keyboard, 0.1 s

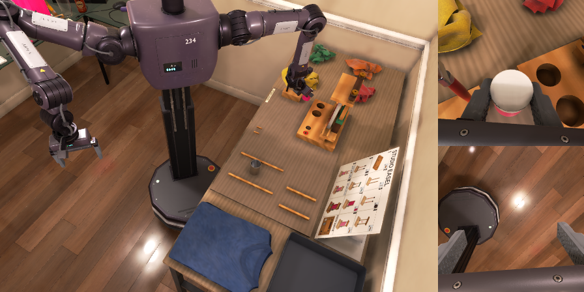R -436 841 574, 0 100 0, -95 0 -30, 110. L 529 1108 1228, 61 71 36, 51 0 -86, 43. Base. Camera 2000, 3 80 61, 100 -3 0

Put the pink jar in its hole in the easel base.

L> d8 f1 s3 x9
